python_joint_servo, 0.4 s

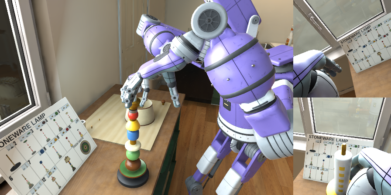R joints 129 24 -102 122 61 -90 152, 479 3 369, 33 37 -87, 74 -67 0, 54, tips 15 12 125, 23 80 126, 6 81 126, -10 42 56. L joints 94 47 -31 102 75 -105 17, 493 231 481, 0 0 -100, -91 42 -1, 96, tips 15 12 123, 21 -106 124, 4 -106 125, -13 -107 122. Torso joints 492. Base. Camera 675 669 722, -31 -84 -44, -94 34 3
right.servo_j([2.256, 0.420, -1.788, 2.126, 1.058, -1.565, 2.648])
right.gripper.move(0.054)
right.move_thumb(0.015, 0.012, 0.125)
right.move_index(0.023, 0.080, 0.126)
right.move_middle(0.006, 0.081, 0.126)
right.move_ring(-0.010, 0.042, 0.056)
left.servo_j([1.642, 0.826, -0.538, 1.786, 1.307, -1.827, 0.291])
left.gripper.move(0.096)
left.move_thumb(0.015, 0.012, 0.123)
left.move_index(0.021, -0.106, 0.124)
left.move_middle(0.004, -0.106, 0.125)
left.move_ring(-0.013, -0.107, 0.122)
torso.move(0.492)
base.move(0.000, 0.000, 0.000)

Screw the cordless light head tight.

right.servo_j([2.236, 0.726, -1.828, 2.096, 1.140, -0.887, 1.766])
right.gripper.move(0.058)
right.move_thumb(0.015, 0.009, 0.125)
right.move_index(0.023, 0.083, 0.126)
right.move_middle(0.006, 0.084, 0.125)
right.move_ring(-0.010, 0.041, 0.063)
left.servo_j([1.639, 0.827, -0.538, 1.785, 1.307, -1.825, 0.289])
